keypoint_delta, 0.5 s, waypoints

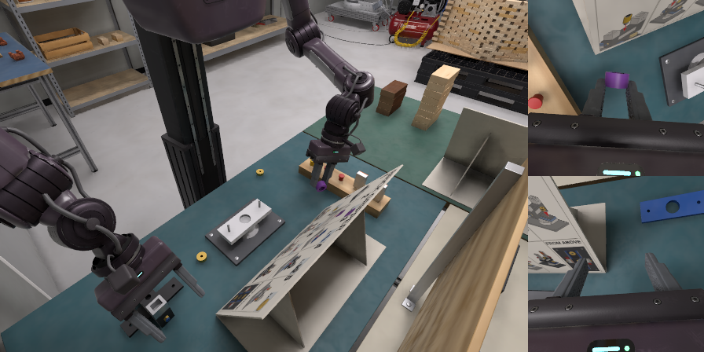R -149 480 189, 48 85 -22, -64 17 -75, 75. L 148 565 576, -20 95 -24, -90 -28 -35, 27. Base. Camera 1455, -1 68 73, 100 2 0

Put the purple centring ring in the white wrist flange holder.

R527519465488510453444511508 L490468485484491509428482500 B500500500
